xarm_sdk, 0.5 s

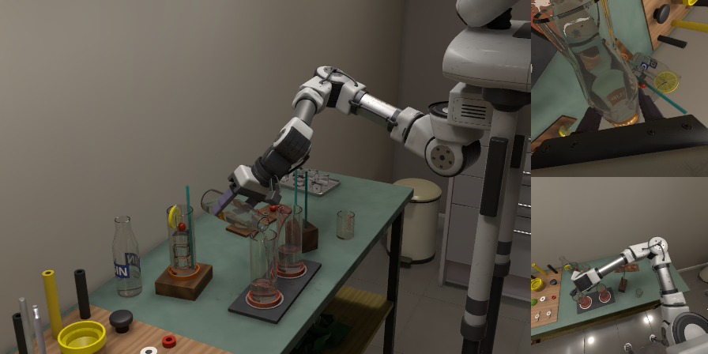R 653 368 1037, 62 23 -75, 32 81 50, 56. Base. Camera -78 1536 1701, 44 -81 -39, -88 -47 -1
arm.set_servo_cartesian([653.1, 367.8, 1037.1, 146.4, 25.1, 142.8])
arm.set_gripper_position(436)
base.move(0.0, 0.0, 0.0)

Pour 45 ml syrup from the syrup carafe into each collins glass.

arm.set_servo_cartesian([652.7, 367.5, 1036.0, 146.5, 24.0, 142.9])
arm.set_gripper_position(360)
base.move(0.1, 0.1, 0.0)
